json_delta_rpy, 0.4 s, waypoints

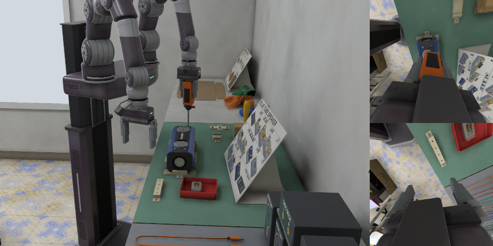R 330 -361 210, 0 0 -100, 100 1 0, 94. L 313 113 259, 0 2 -100, 100 6 0, 46. Base. Camera 941 -1402 697, -37 87 -33, 92 40 1

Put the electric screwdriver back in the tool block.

{"right": {"position": {"x": 0.0, "y": 0.0, "z": 0.1}}, "left": {"position": {"x": 3.0, "y": 7.9, "z": 33.4}, "rotation": {"roll": 0.1, "pitch": 0.0, "yaw": 0.3}, "grip": 0.38}, "base": {"forward": -0.1, "left": 0.0, "turn_left": 0.0}}
